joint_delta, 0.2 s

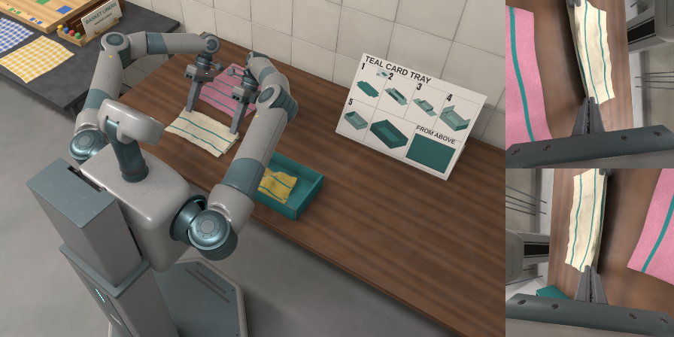R joints 104 -10 -123 52 -28 97 138, 543 103 31, -61 -3 -79, 79 4 -61, 2. L joints 101 42 -109 82 125 -108 -47, 532 317 31, -61 -4 -79, -79 -4 62, 2. Torso joints 508. Base. Camera -333 -737 1257, 48 42 -77, 62 -78 -4

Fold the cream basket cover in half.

R470477494421500550477499 L505474464456518497468499 B500500500
